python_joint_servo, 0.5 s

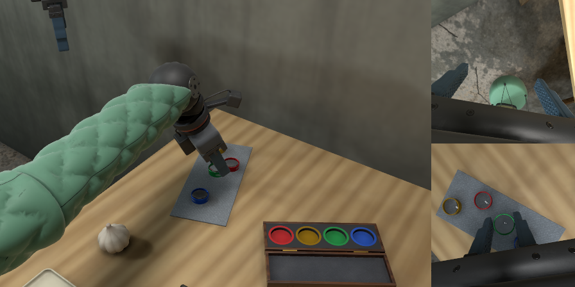R joints 87 23 -92 72 -108 68 -137, 1027 -54 54, 39 6 -92, 17 -99 1, 34. L joints 99 50 -88 104 97 -97 55, 772 252 232, 0 0 -100, 0 -100 0, 110. Torso joints 571. Camera 814 -753 647, 23 77 -60, 96 -29 0
right.servo_j([1.517, 0.405, -1.606, 1.265, -1.893, 1.190, -2.383])
right.gripper.move(0.034)
left.servo_j([1.728, 0.870, -1.533, 1.813, 1.699, -1.696, 0.954])
left.gripper.move(0.110)
torso.move(0.571)

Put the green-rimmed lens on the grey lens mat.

right.servo_j([1.509, 0.406, -1.604, 1.268, -1.889, 1.184, -2.386])
right.gripper.move(0.000)
left.servo_j([1.728, 0.868, -1.533, 1.811, 1.699, -1.696, 0.954])
